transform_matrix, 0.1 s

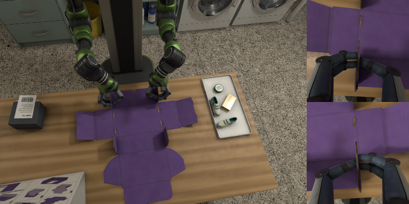R 527 -113 47, 41 0 -91, 0 -100 0, 0, tips 0 -7 128, 12 8 129, -12 8 130. L 529 115 47, 41 0 -91, 0 -100 0, 0, tips 0 7 128, 12 -7 129, -12 -7 130. Base. Camera 973 -38 1010, -41 12 -91, 16 98 6
right matrix: 0.912 -0.004 0.410 0.527 -0.003 -1.000 -0.003 -0.113 0.410 0.001 -0.912 0.047; gripper: 0.000; thumb: 0.000 -0.007 0.128; index: 0.012 0.008 0.129; middle: -0.012 0.008 0.130
left matrix: 0.911 -0.002 0.412 0.529 -0.003 -1.000 0.001 0.115 0.412 -0.002 -0.911 0.047; gripper: 0.000; thumb: 0.000 0.007 0.128; index: 0.012 -0.007 0.129; middle: -0.012 -0.007 0.130
base: 0.000 0.000 0.000

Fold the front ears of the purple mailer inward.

right matrix: 0.980 -0.005 0.197 0.536 -0.006 -1.000 0.006 -0.112 0.197 -0.007 -0.980 0.042; thumb: 0.000 0.008 0.116; index: 0.012 -0.005 0.122; middle: -0.012 -0.005 0.122
left matrix: 0.981 -0.002 0.195 0.537 -0.003 -1.000 0.002 0.115 0.195 -0.002 -0.981 0.043; thumb: 0.000 -0.009 0.116; index: 0.012 0.006 0.123; middle: -0.012 0.005 0.122
